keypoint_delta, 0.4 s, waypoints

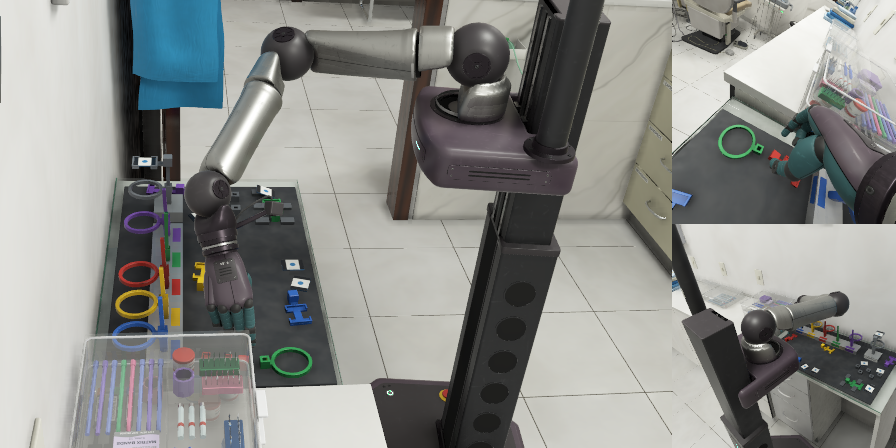R -60 923 1105, 23 97 4, 19 -1 -98, 25, tips 15 19 124, 15 75 126, 6 44 74, -10 40 65, -22 39 59. Base. Camera 1812, 5 54 84, 100 -9 0

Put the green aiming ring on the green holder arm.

R526538500501500506503500497t500500500i500500500m500500499r500500500l501500499 B500500500
